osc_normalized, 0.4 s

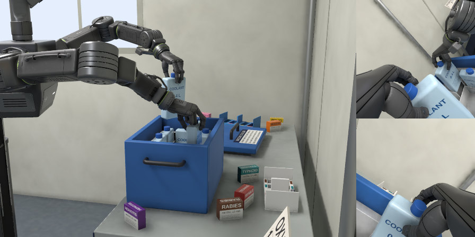R 603 -118 258, 32 14 -94, 91 -32 27, 30, tips 13 17 104, 20 60 105, 5 59 104, -9 35 47, -18 35 43. L 554 80 384, 15 -19 -97, -62 75 -25, 30, tips 13 -16 104, 20 -59 105, 5 -59 105, -8 -36 47, -19 -36 42. Base. Camera 443 -1349 580, 8 97 -23, 100 -9 0

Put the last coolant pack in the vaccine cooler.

[-0.020, 0.003, -0.378, -0.013, -0.037, 0.000, 0.62, 0.000, 0.000, 0.000, 0.000, 0.000, 0.000, 0.000, 0.000, 0.000, 0.000, 0.000, 0.000, 0.000, 0.000, 0.000, 0.000, 0.000, 0.000, 0.000, 0.000, 0.000, 0.62, 0.000, 0.000, 0.000, 0.000, 0.000, 0.000, 0.000, 0.000, 0.000, 0.000, 0.000, 0.000, 0.000, 0.000, 0.000, 0.000, 0.000, 0.000]
